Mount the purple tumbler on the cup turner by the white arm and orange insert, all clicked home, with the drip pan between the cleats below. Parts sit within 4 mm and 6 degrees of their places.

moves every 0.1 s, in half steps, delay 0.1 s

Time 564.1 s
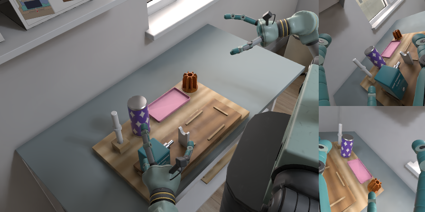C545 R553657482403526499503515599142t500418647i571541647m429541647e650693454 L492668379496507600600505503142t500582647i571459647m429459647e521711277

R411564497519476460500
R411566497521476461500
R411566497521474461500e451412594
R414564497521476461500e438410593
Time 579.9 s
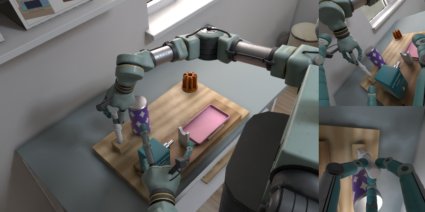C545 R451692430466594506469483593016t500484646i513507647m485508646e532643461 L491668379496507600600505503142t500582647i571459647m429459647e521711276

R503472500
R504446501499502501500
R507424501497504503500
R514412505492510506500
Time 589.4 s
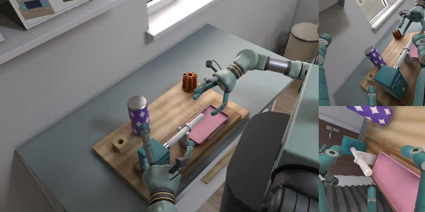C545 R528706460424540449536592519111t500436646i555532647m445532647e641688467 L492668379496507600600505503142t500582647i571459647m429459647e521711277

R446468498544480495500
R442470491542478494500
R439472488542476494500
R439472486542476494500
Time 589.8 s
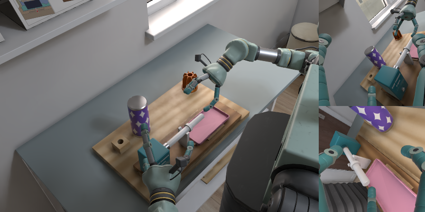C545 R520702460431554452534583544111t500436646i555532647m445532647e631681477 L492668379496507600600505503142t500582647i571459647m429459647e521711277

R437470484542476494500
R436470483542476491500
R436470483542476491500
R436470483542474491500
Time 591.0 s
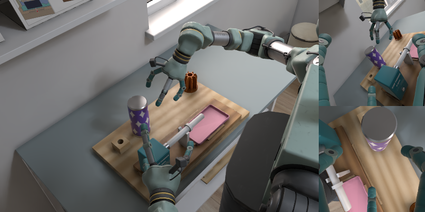C545 R490691453455587479512529595111t500436646i555532647m445532647e581663488 L492668379496507600600505503142t500582647i571459647m429459647e521711277

R437472481542474494500
R437472481544474492500
R437472481544476492500e402442466
R437474481542476491500
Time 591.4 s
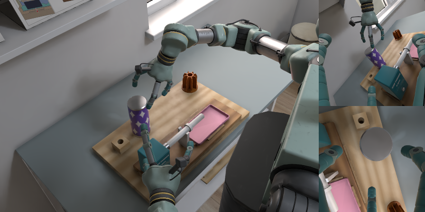C545 R480687451461592493498506600111t500436646i555532647m445532647e566654485 L492668379496507600600505503142t500582647i571459647m429459647e521711276

R445484483539476491500e417444462
R452494487537476491500e429440464
R469498492e456458477
R484498496514490497500
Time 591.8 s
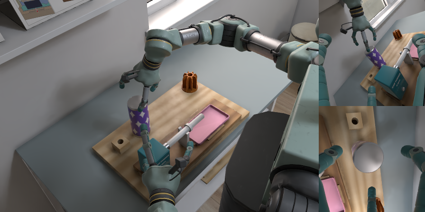C545 R471685449465593509485485598111t500436646i555532647m445532647e552644479 L491668379496507600600505503142t500582647i571459647m429459647e521711276

hold
hold
hold
hold
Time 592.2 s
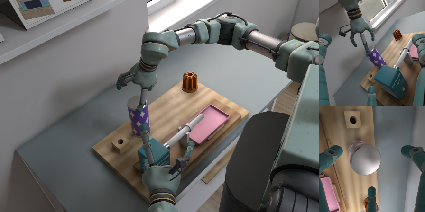C545 R469685449466593511482482597111t500436646i555532647m445532647e549641478 L492668379496507600600505503142t500582647i571459647m429459647e521711276

hold
R501504499t500507500i497498500m503498500
R501512499i496498500m504498500
R503526500i496498500m504498500
R503538500i496498500m504498500
R503550500i496498500m504498500
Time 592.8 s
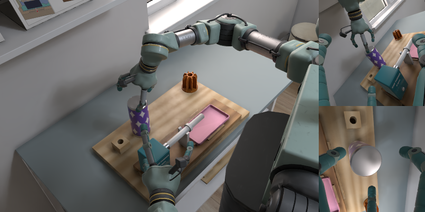C545 R469687449466593511482482597102t500443646i552530647m448530647e549642478 L492668379496507600600505503142t500582647i571459647m429459647e521711276

R503558500499502501500i496497500m504497500
R503556500t500502500i496497500m504497500e504524499
R503552500t500503500i496497500m504497500
R503536500t500503500i496498500m504498500
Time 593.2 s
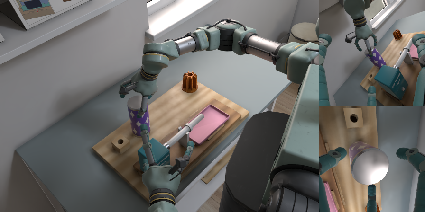C545 R469696449466593511483482597095t500443646i548527647m452527647e550647477 L491668379496507600600505503142t500582647i571459647m429459647e521711276

R503524500t500503500i496498500m504498500
R504512499t500503500i496498500m504498500
Rt500504500i496498500m504498500
R501500499t500505500i496498500m504498500
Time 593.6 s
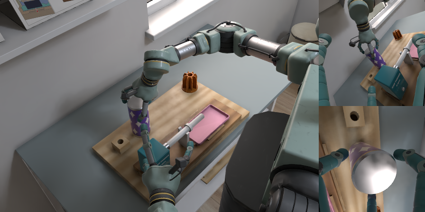C545 R469701449466593511483482597086t500447646i543525647m457525647e551649477 L492668379496507600600505503142t500582647i571459647m429459647e521711276

Rt500505500i496498500m504498500
Rt500505500i496497500m504498500
Rt500505500i496497500m504497500
Rt500505500i501500500m500500499
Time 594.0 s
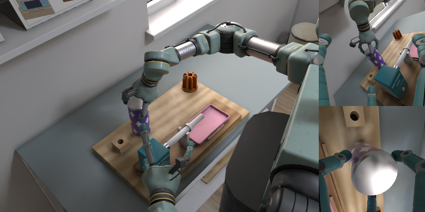C545 R469702449466593511483482597076t500453646i540523647m460523647e551649477 L492668379496507600600505503142t500582647i571459647m429459647e521711276

Rt500505500i501501500m500501500
Rt500507499i489494498m511494498
Rt500522494i469482489m530482490
Rt500534487i454474476m545474477
Rt500538484i452473472m547473472
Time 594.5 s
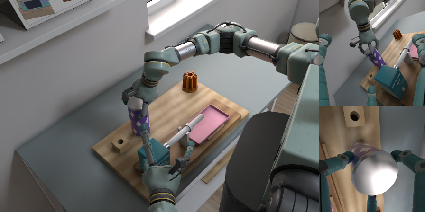C545 R469702449466593511483482597071t500457646i538521646m462522646e551649477 L491668379496507600600505503142t500582647i571459647m429459647e521711276

R503496500i453474473m547474473
hold
Rt500536485
hold
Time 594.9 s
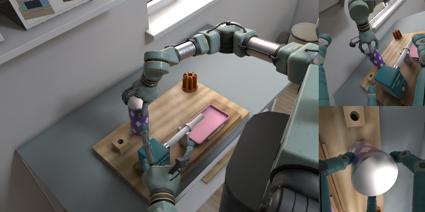C545 R469701449466593511483482597068t500459646i537521646m462522646e551649477 L491668379496507600600505503142t500582647i571459647m429459647e521711276

hold
R510472507
R519448515500502500500
R533430535500506500500
R550428551500512500500
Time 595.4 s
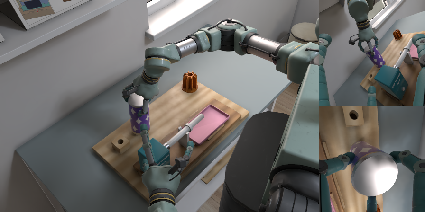C545 R470697450466593511483482597068t500459646i537521646m462522646e552647478 L491668379496507600600505503142t500582647i571459647m429459647e521711276

R566442572500518500500
R579454588499522499500
R585466596499526499500
R588470599499528499500
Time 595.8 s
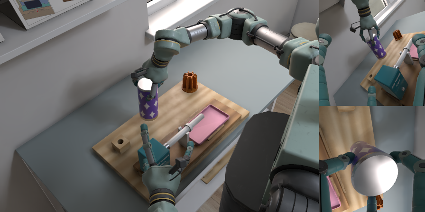C545 R480689462467593514492483598068t500459646i537521646m462522646e560641485 L492668379496507600600505503142t500582647i571459647m429459647e521711276

R587470598499528499500
R588470596499528499500i454475473m548474472e587488531
R588470596499528499500
R589472597499528499500
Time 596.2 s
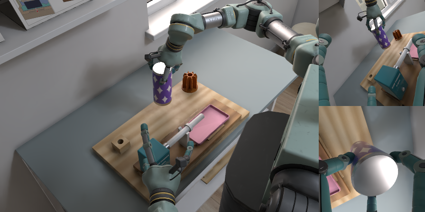C545 R494685478470594518507484598068t500459646i536521646m462522646e575638492 L492668379496507600600505503142t500582647i571459647m429459647e521711276

R588472599500526497500
R587472598500526497500
R587470598500528497500
R584472595500528500500
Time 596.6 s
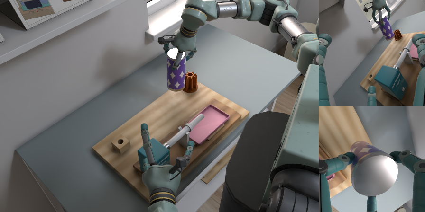C545 R507681494474594521521484596068t500459646i536521646m462522646e589636495 L492668379496507600600505503142t500582647i571459647m429459647e521711276

R575482589500528500500
R565496577500528500500
R542502552
R523502525501512499500
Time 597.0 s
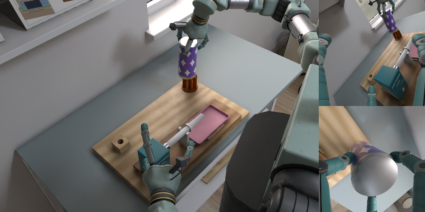C545 R519679508478594525536485592068t500459646i536521646m462522646e601634496 L492668379496507600600505503142t500582647i571459647m429459647e521711276

R507498507
hold
hold
hold
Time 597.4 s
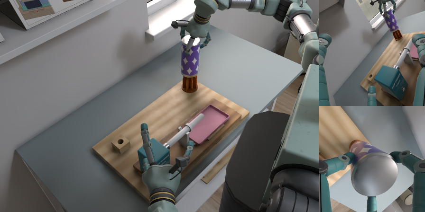C545 R521680511479594526539484591068t500459646i536521646m462522646e603634496 L492668379496507600600505503142t500582647i571459647m429459647e521711277

Ri453476473m549475472
hold
R500494494
hold
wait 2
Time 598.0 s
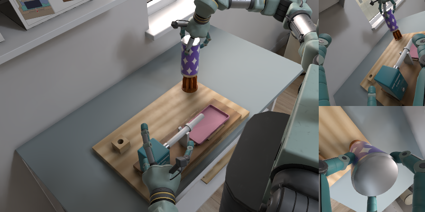C545 R521680511479594526539484591068t500460645i536522646m462522646e603634496 L492668379496507600600505503142t500582647i571459647m429459647e521711277

R501496496
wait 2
R501500496499500499500
R503506494500500497500
R503516494
R503526494
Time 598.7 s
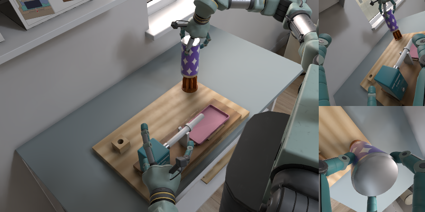C545 R521680510479595525539484591068t500460645i536522646m462522646e603634496 L492668379496507600600505503142t500582647i571459647m429459647e521711277

R501536496
R501546496
R501558496
R500568497
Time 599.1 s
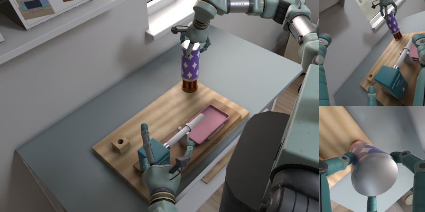C545 R521686510480595526539484591068t500460645i536522646m462522646e603636496 L492668379496507600600505503142t500582647i571459647m429459647e521711277

R500576497
R500578497
R503572497
R503562497t500535486m550476472
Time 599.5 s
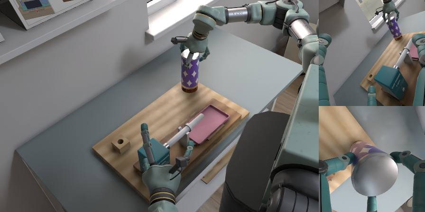C545 R521698510480595526539483591068t500460645i536522646m462522646e603641496 L492668379496507600600505503142t500582647i571459647m429459647e521711277

R504542496m548476473
R504540499t500535486i454473474m546472474
R504538501497500497500
hold
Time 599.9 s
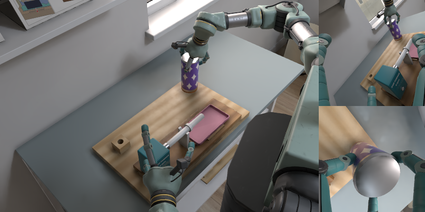C545 R520701509479594527540483590068t500462644i538523646m464525645e602643496 L492667378496507600600505503142t500582647i571459647m429459647e521711277

R504536501
hold
R504528501
R504514501
R504490501499498499500
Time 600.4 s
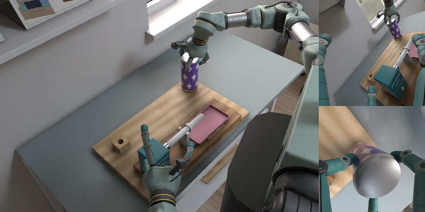C545 R520701509480594526540484590068t500462644i538522646m464525645e602643496 L492668378496507600600505503142t500582647i571459647m429459647e521711277

R506458500496500501500
R510434496490504507500
R515416487483510517500
R524418478475516523500
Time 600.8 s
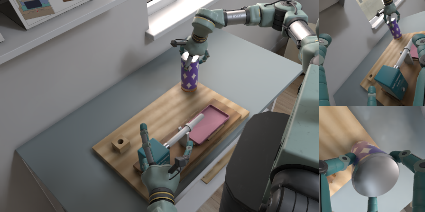C545 R520698510480595524540486590067t500461645i537521646m463523645e603641496 L491668380496507600600505503142t500582647i571459647m429459647e521711277

R525428474468520527500
R525442474465520527500
R526454475462520528500
R529466475464520526500
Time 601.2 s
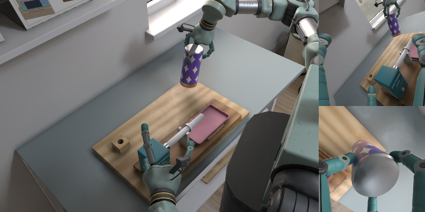C545 R524687506469595511549506587067t500461645i537521646m463523645e612638496 L492668379496507600600505503142t500582647i571459647m429459647e521711276

R535476473462520525500
R539486471461518523500
R545498471458516523500
R548510471457516522500
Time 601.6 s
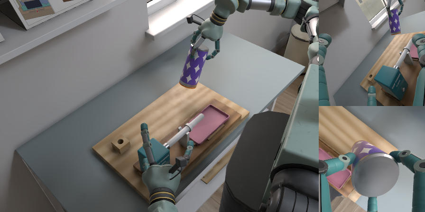C545 R528683502457590496556530577067t500461645i537521646m463523645e623637494 L492668379496507600600505503142t500582647i571459647m429459647e521711277

R550520471455514521500
R550528468455514518500
R552534467455514518500
R552538464455514518500i455474474m546473474
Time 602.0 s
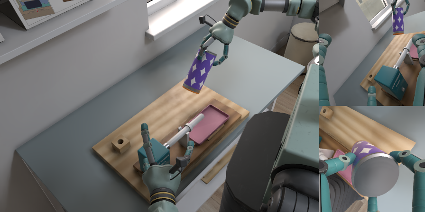C545 R535686498447582479557553563067t500461645i537521646m463523645e635635491 L492668379496507600600505503142t500582647i571459647m429459647e521711277

R552542461454514519500
R552544455454514519500
R550546454454514519500
R549548450454514519500
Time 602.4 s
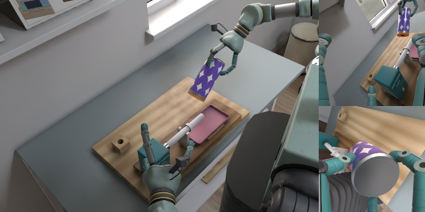C545 R543692491437569465555572543067t500461645i538520646m464524645e643631488 L492668379496507600600505503142t500582647i571459647m429459647e521711277

R547550445454514519500
R546552444452514518500
R543552441452514518500
R537552447452512518500
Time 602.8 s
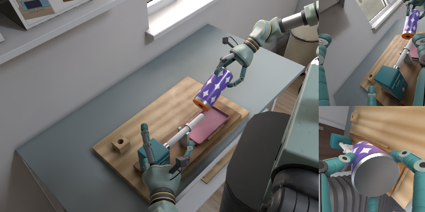C545 R551701483428553454550585519067t500461645i538520646m464524645e646630486 L492668379496507600600505503142t500582647i571459647m429459647e521711277

R530552457452510518500
R524550470456508516500
R514542483463506515500
R507530490473504510500
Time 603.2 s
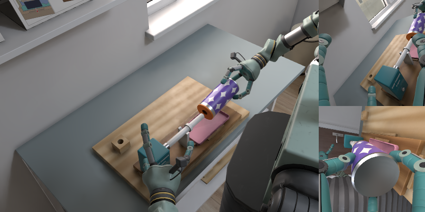C545 R556709476422533448542590494067t500461645i538520646m464524645e643636487 L492668379496507600600505503142t500582647i571459647m429459647e521711277

hold
hold
hold
Rt500535485i454476474m545471474
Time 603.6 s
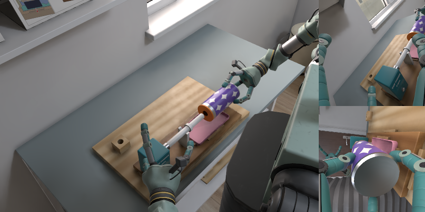C545 R557713475419524446538591483067t500461645i538520646m464524645e640641489 L492668379496507600600505503142t500582647i571459647m429459647e521711277

hold
hold
R500494494
R496494490500500503500
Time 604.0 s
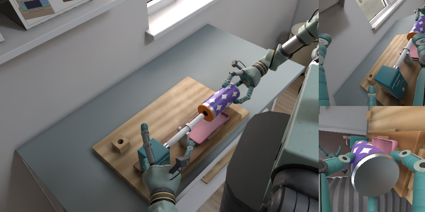C545 R557713475419524446539591483067t500461645i537520646m463524645e640641489 L492668379496507600600505503142t500582647i571459647m429459647e521711277

R491492486
R486492480499498504500
R481492479
R480492478
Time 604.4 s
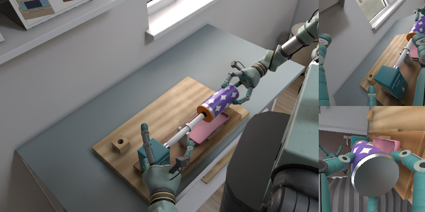C545 R555713473419523445538591483067t500461645i537520646m463524645e640641489 L492668379496507600600505503142t500582647i571459647m429459647e521711277

R483494480
R488496483
R494496489
hold
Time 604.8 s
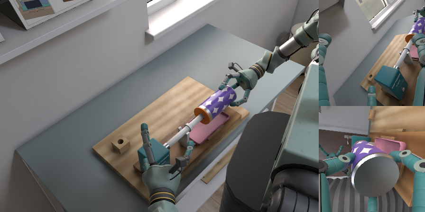C545 R552712471420522445537591483067t500461645i537520646m463524645e639642489 L492668379496507600600505503142t500582647i571459647m429459647e521711277

hold
hold
R481496476
R461496457
R442496439
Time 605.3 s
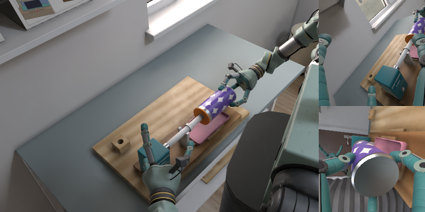C545 R552712470420522445537591483067t500461645i537520646m463524645e639642489 L492668379496507600600505503142t500582647i571459647m429459647e521711277

R435494432
R435494432
R438494435i454475475
R457496453
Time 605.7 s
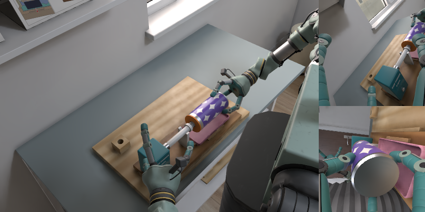C545 R542712460420522445537591483067t500461645i537520646m463524645e635645490 L492668379496507600600505503142t500582647i571459647m429459647e521711277

R475494468
R481494476
R488494483 L493500490
R490494485
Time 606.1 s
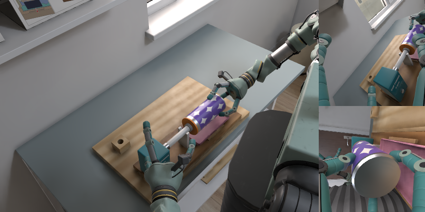C545 R540712458419522445537591482067t500461644i538520646m464525645e634647490 L493667381496508600600506503142t500582647i571459647m429459647e521711277

hold
hold
R488496483
hold
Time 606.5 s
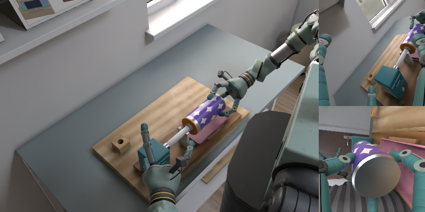C545 R540712458420523445538591482067t500462644i538520646m464525645e634646490 L492668379496507600600505503142t500582647i571459647m429459647e521711276

hold
R493496487
R498496493
R504496499
R510496504
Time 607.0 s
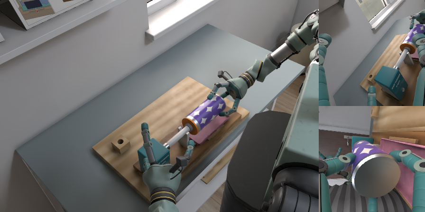C545 R540712458420522445537591482067t500461644i538520646m464525645e634646490 L492668380496507600600505503142t500582647i571459647m429459647e521711276

hold
hold
hold
hold
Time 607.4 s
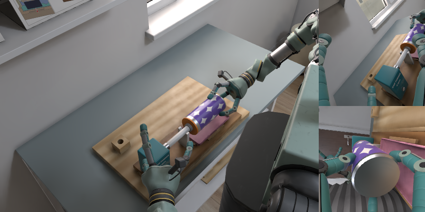C545 R540712459420522444537591482067t500461645i538520646m464524645e635646490 L491668379496507600600505504142t500582647i571459647m429459647e521711276

R506498503503502500500t500518495i474486491m525484492
R504498501t500501500i500500501m501500500
Rt500499500i501501500m499501500
Rt500498500i502501500m498501500
